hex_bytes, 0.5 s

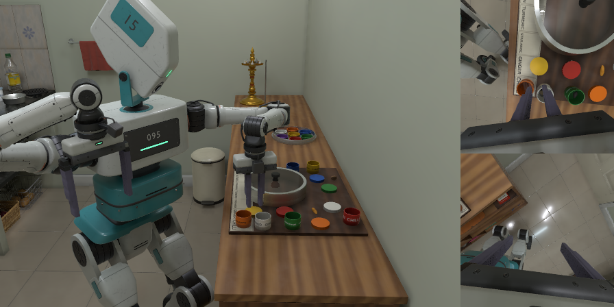R -311 466 850, 0 100 0, -70 0 -71, 128. L 70 642 1144, 0 100 0, 97 0 22, 27. Base. Camera 1491, 0 38 92, 100 1 0

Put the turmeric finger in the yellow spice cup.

80080080080080080000088BDFE7FC800800800C9A800800800
